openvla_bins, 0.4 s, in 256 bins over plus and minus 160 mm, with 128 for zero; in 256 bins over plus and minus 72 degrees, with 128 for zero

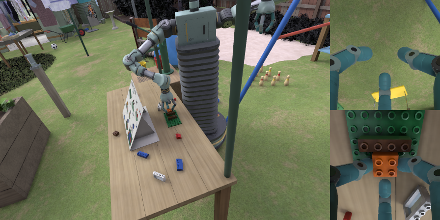R 28 -8 1283, 16 79 59, -95 -5 32, 30, tips 0 -25 146, 22 13 147, -16 9 144. L 573 -473 1021, 16 78 60, -44 -49 75, 40, tips 0 28 147, 24 -14 147, -24 -14 147. Base. Camera 802, -16 -78 -60

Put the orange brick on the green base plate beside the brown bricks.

128 130 130 128 128 128 27 128 128 128 128 128 128 128 128 128 128 128 128 128 128 128 71 128 128 128 128 128 128 128 128 128 128 128 128
